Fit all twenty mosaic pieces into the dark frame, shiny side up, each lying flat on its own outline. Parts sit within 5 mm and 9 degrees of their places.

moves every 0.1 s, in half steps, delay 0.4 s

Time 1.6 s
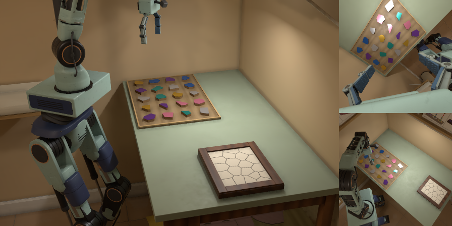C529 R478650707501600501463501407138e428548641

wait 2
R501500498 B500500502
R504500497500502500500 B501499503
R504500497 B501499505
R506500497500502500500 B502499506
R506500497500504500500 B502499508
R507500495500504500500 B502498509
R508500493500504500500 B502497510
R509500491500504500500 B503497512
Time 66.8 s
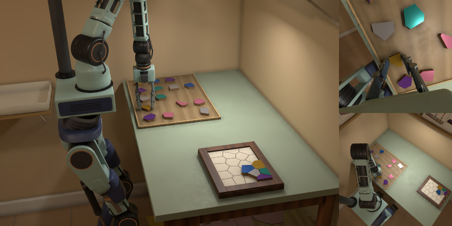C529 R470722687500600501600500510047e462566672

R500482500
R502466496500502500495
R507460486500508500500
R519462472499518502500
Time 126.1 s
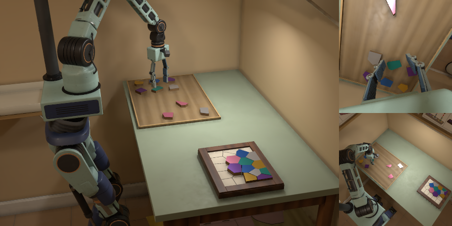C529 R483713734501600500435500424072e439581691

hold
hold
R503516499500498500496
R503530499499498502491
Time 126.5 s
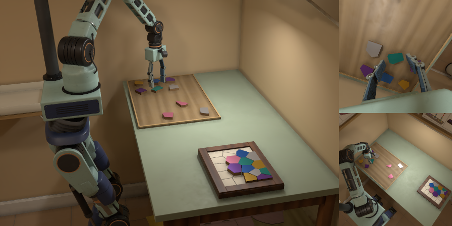C529 R481715739501600501436501423072e439583692

R501530498
R500520500
R500510500
R500506500
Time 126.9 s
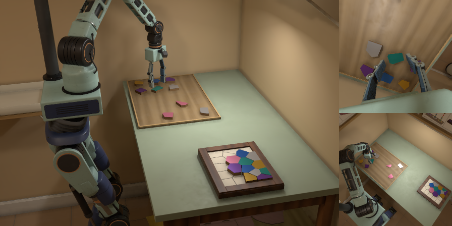C529 R481717738501600501437501423068e440585693

hold
R500500500500500500489
hold
hold
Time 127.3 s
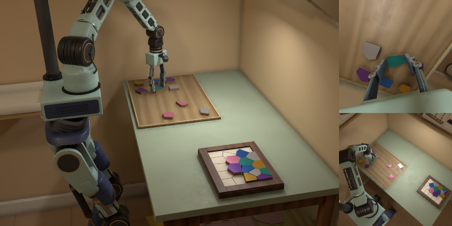C529 R481721738500600501437500423063e441587694

hold
R500498500
R500482500500500500495
R501466498
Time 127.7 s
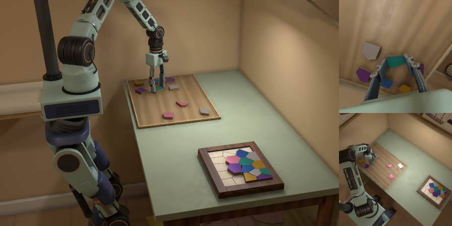C529 R481721738500600501437500423055e441587694

R506458485
R513460466500496500500
R525464434500492500500
R537470407499488502500
R544478390499486502500
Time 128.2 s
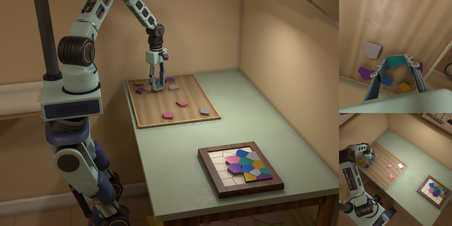C529 R481717738500600501437501423055e440583692

R545486382499486502500
R545492379497486501500
R546494380498484499500
R549496379498484499500
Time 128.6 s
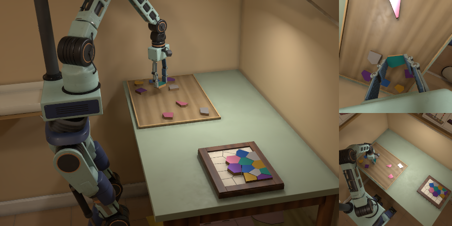C529 R488709722500600501442501418055e445573681

R546498380497486501500
R545500382499486502500
R545500382500486500500
R546500380498486499500
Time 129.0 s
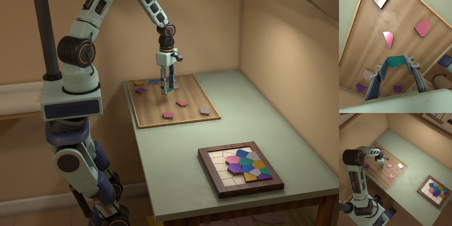C529 R498708696500600501452501412055e454567667

R547502378498484499500
R547500383500484500500
R547500383500486500500
R546500380498486499500
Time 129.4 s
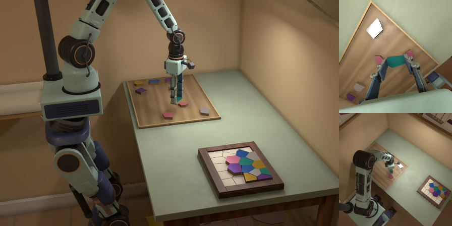C529 R509708669500600501462501407055e463565653

R546502380498484499500
R548500381498484499500
R548500381498486499500
R546500380498486499500
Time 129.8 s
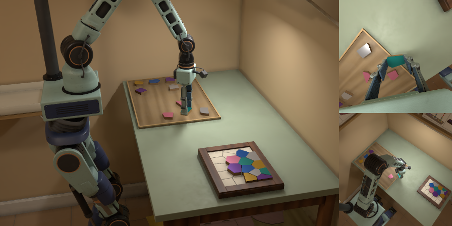C529 R519708643500600501473501404055e470566637

R547500378500486500500
R548502381500486500500
R549502383498484499500
R547500383498484499500
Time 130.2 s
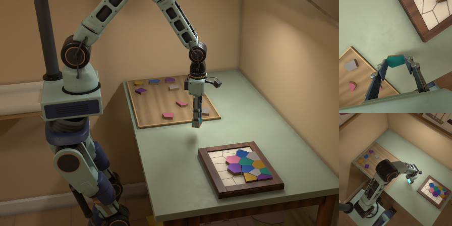C529 R530708617500600500484500401055e476570622

R548500381498486499500
R548504381499486497500
R547504383499486497500
R548506381498486499500
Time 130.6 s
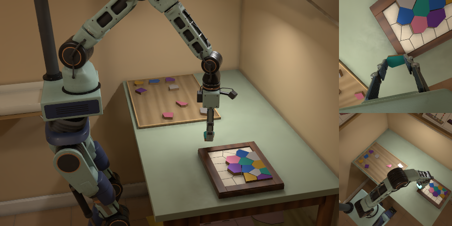C529 R540708591499600500496500400055e482577607

R547508383498486499500
R541512399499486497500
R532514420499490497500
R523514447498494499500
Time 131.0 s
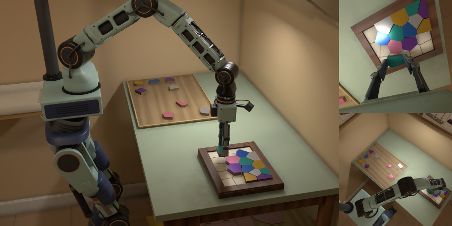C529 R549708568500600500506500400055e485586596

R515516467498496499500
R507510486
hold
hold
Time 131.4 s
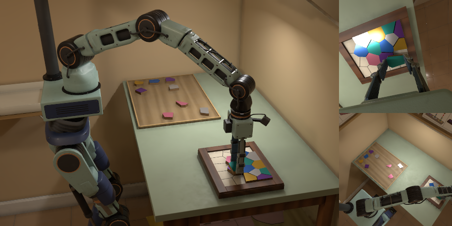C529 R558711544499600500516501401055e489606582

hold
R497504501501500498500
R495510502
R496514500501500498500
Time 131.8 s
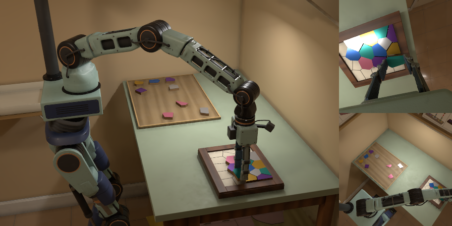C529 R560712541500600500517500401055e490608581

R499516502
R503510504
R505504507
R506500505
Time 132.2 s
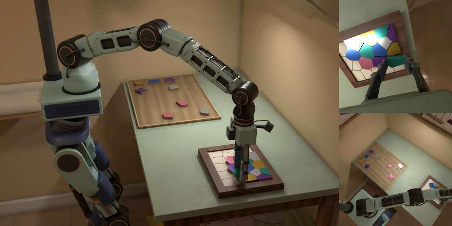C529 R559714542501600500517500401055e489608581

R503502504
R502504501
hold
R500502500
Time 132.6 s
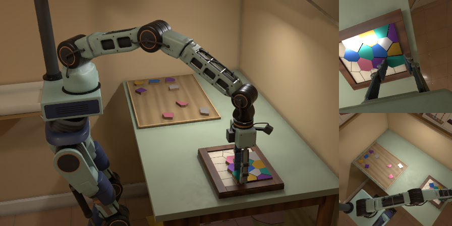C529 R560716543501600500517500401054e490609581

hold
hold
hold
R500500500500500500510
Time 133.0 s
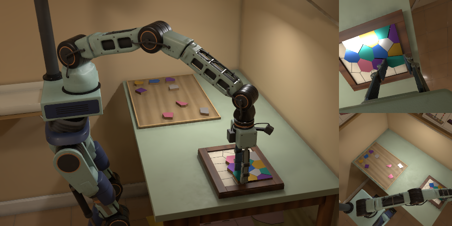C529 R560716543501600500517500401054e490609581

R500500500500500500505
hold
hold
R500490500
R500474500
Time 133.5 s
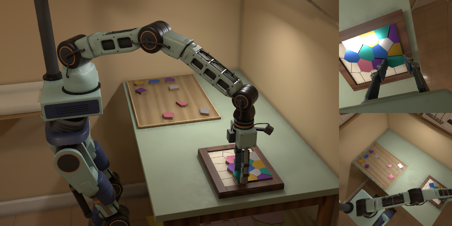C529 R560716543501600500517500401060e490609581

R495468509
R489476521
R476484546500502500503
R461490575500504500500
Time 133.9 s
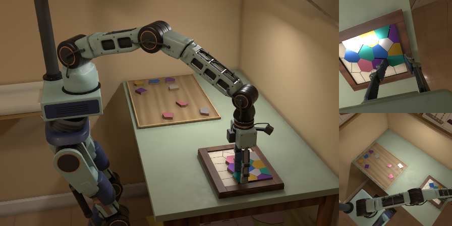C529 R560715543501600500517500401060e489608582

R449492598500506500500
R445494607499506502500
R442496612501506503500e481434567
R442498612501506503500
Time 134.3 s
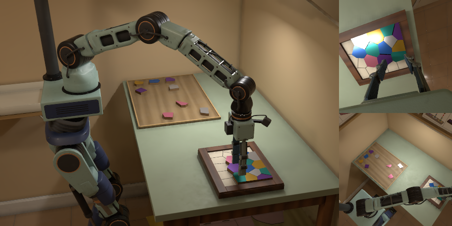C529 R556710550501600500516500401062e487595587

R443500615502506501500
R442500612502504501500
R442500612501504503500
R441500614501506503500
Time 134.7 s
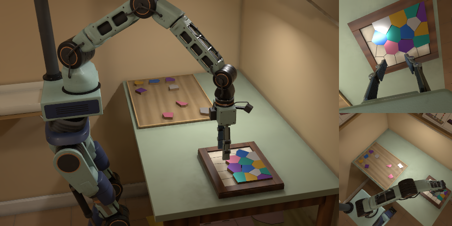C529 R545709574502600500511499401063e482580601

R443500615501506503500
R442502612501506503500
R442502612502506501500
R445502611502506501500
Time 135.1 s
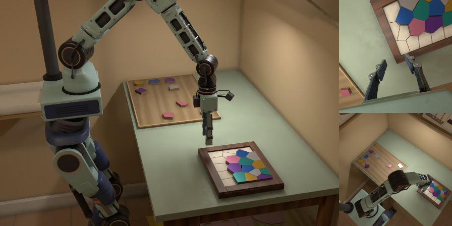C529 R532709598502600499508499400063e476570615

R444502613
R444504613501504503500
R444506613502506501500
R443510610502506501500
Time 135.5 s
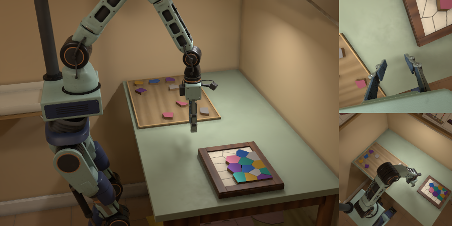C529 R521710620501600500504500400063e472566625

R448514601502504501500
R455518587502504501500
R468520562
R481518537502502501500
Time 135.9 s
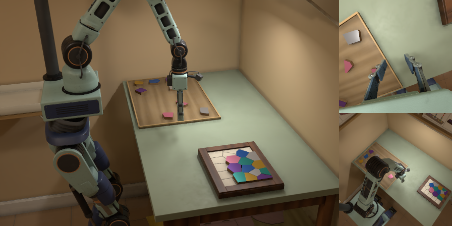C529 R507711648501600500499500400063e465563643

R491514522
R497506510500500500500
hold
hold
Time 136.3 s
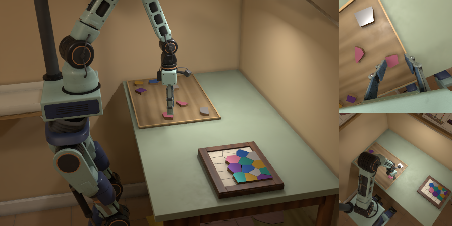C529 R498715665501600500496500400063e463565653

R501500498
hold
R500502500500500500495
R500514500
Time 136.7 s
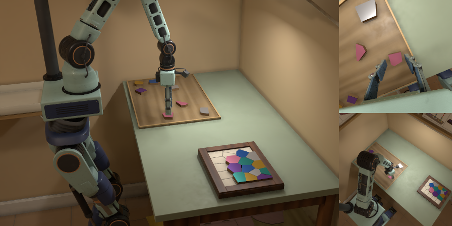C529 R497716667501600500496500400063e463566654

R503526499502500501490
R503528499
R501520498
R500510500
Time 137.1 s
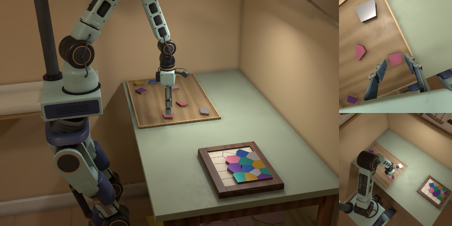C529 R497716666501600500496500400061e464567654

R500504500
R500502500
R500500500500500500489
R500500500
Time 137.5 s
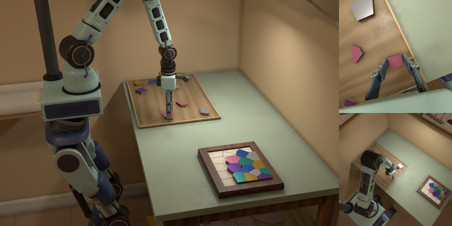C529 R498721666500600501496501400053e468570654

hold
hold
R500498500
R500482500500500500495
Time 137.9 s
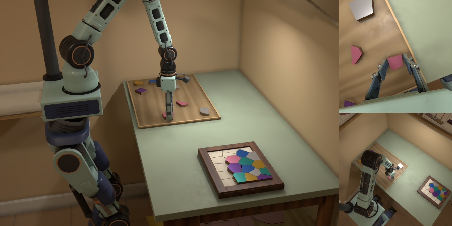C529 R498722666500600501496501400049e468570654

R501466498500502500500
R505460487500510500500
R511462470499520502500
R523464442499540502500
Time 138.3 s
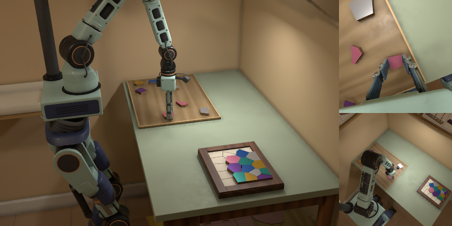C529 R498720666500600501496501400045e467569654

R533470418500558500500
R539478403500570500500
R542486398500574500500
R544492397497574501500
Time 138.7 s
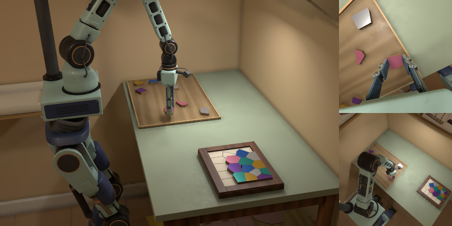C529 R500712659500600501479501402045e462563649

R544496394497576501500
R544496392498576499500
R542498393498574499500
R543500391498576499500
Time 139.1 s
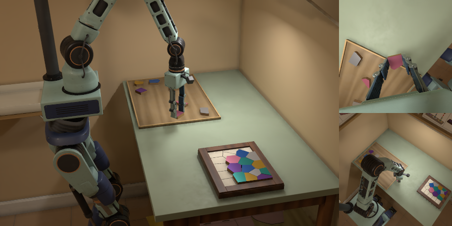C529 R509708638500600501432501427045e465563641

R544502394498576499500
R544500394498576499500
R544500394498574499500
R544502394498574499500
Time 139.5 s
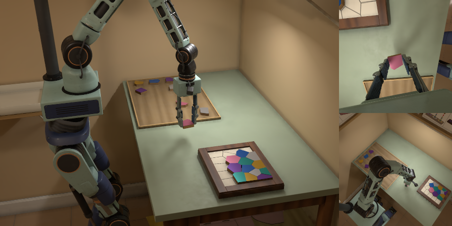C529 R519708614500600501403500476045e472567635

R543502391498576499500
R542502393499576497500
R543502396499574497500
R544504394498574499500
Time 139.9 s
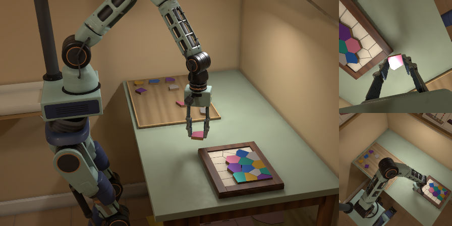C529 R528708591500600501406500533045e481575630

R542508398498572499500
R538512409499564497500
R530514430499550497500
R520514452499534497500
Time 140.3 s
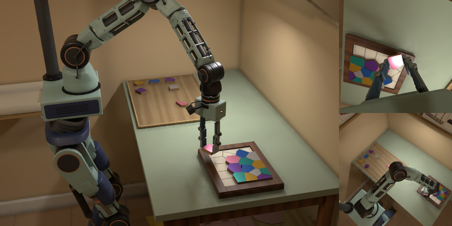C529 R538708568500600501438499579045e491588621

R511514470498522499500
R505510487
hold
hold
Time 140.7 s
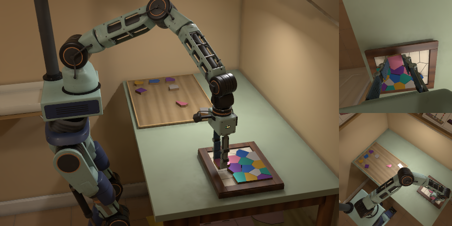C529 R544711552500600501473499596045e496599611

hold
R504506502
R505512503
R503516504
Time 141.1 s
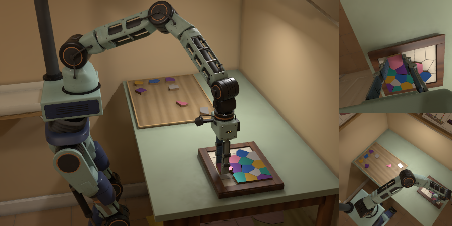C529 R545713550501600500477500597045e496601610

R502516501498500499500
R502510501
R504504500
R504502500
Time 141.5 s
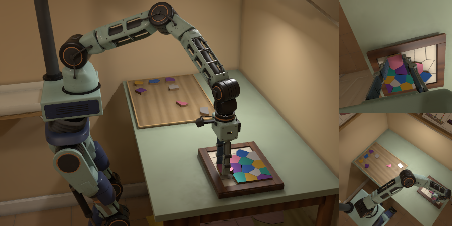C529 R546715551500600500477500597045e497603610

hold
R500506500
R500510500
R500510500
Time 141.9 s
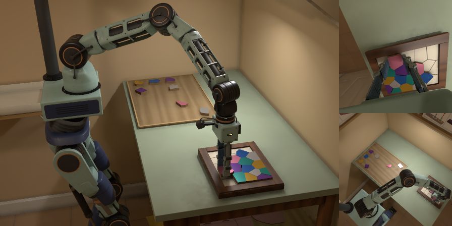C529 R546716551501600500477501597045e497604610

R502506501
hold
R500500500
hold
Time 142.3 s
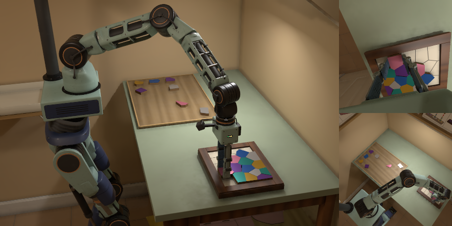C529 R546718551501600500477501597045e498605610

hold
R500500500500500500510
R500500500500500500505
hold
hold
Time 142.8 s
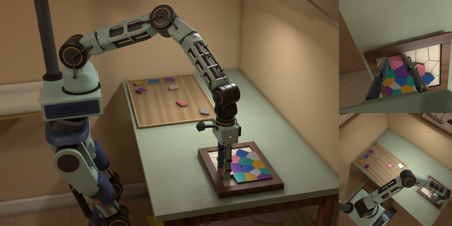C529 R546718551501600500477501597045e498605610

R500498500
R500482500
R501468503500498500520
R496464516500492500500
R491472536500484500500e492470532
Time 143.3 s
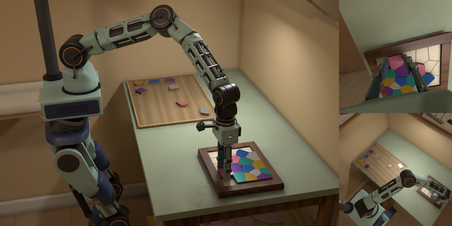C529 R546718551501600500477501597050e498605610

R486478567500468500500
R479484597499454502500
R472490619501446503500
R471494625501442503500
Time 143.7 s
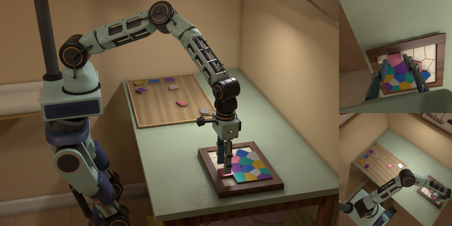C529 R546712553501600500473501596063e496599614

R471498627502440501500
R471500627502440501500
R471500625501442503500
R472500628499440502500
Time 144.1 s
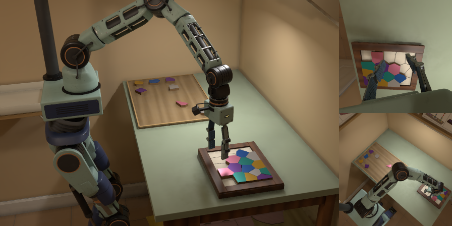C529 R541709575501600500441501581070e490586628

R472498623499440502500
R471498625502440501500
R473500626502442501500
R472500628501442503500
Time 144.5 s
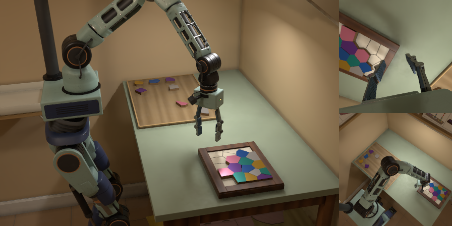C529 R535709603501600500412501547070e481577640

R471500625501442503500
R472500623502442501500
R472500623502440501500
R472500628500440500500
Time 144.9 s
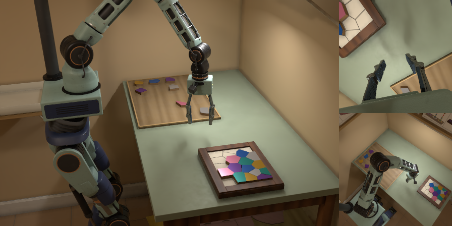C529 R528709630501600500400501503070e472572650

R471500629500440500500
R471500625502442501500
R473500626502440501500
R473500626502440501500
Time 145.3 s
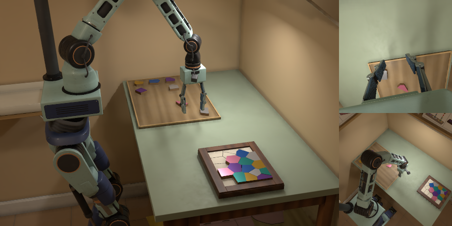C529 R522708658500600500409500458070e465570659

R472502628502440501500
R471502629500440500500e480524548
R471504625501442498500e481528549
R471506627503440499500
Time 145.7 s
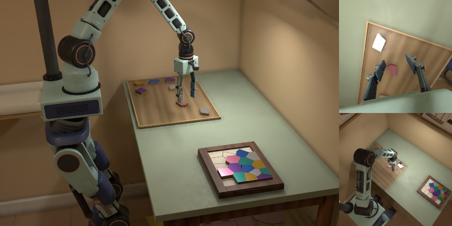C529 R516708685500600500436500423070e461572668

R472508628502440501500
R474512624502444501500
R477516605503452499500
R480518582503460499500
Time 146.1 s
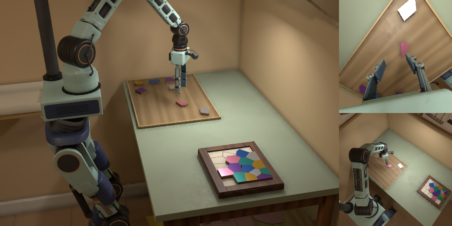C529 R509709713501600500477500403070e457579678

R487518556503472499500
R493518535501484498500
R496512516
R500504504502498501500
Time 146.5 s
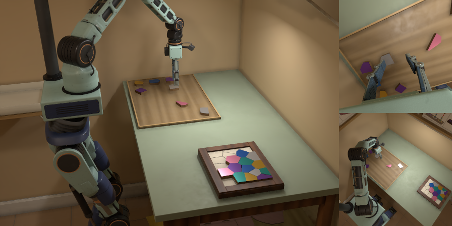C529 R503712738500600500517500401070e457589687

hold
hold
R498516499500500500496
R496532495500500500491
